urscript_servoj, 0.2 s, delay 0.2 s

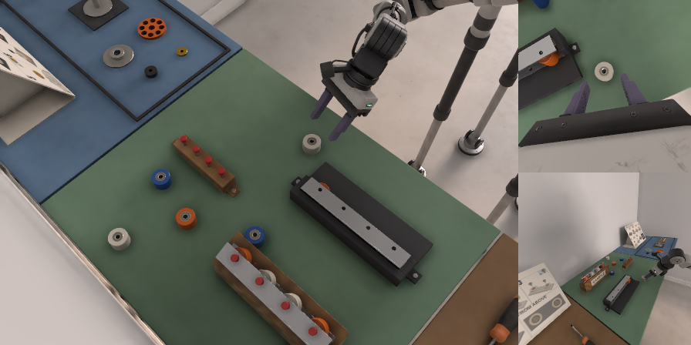R joints 84 49 -86 138 39 -97 -144, 672 -72 64, 54 0 -84, 1 -100 1, 57. Torso joints 631. Base. Camera 1098 442 986, -23 -45 -86, -86 51 -4
servoj([1.4676, 0.8472, -1.4958, 2.4066, 0.6848, -1.6863, -2.5189])
rq_move(123)
set_torso([0.631])
set_base([0.000, 0.000, 0.0000])

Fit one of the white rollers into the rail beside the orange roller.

servoj([1.4704, 0.8327, -1.5426, 2.3552, 0.6407, -1.6317, -2.5368])
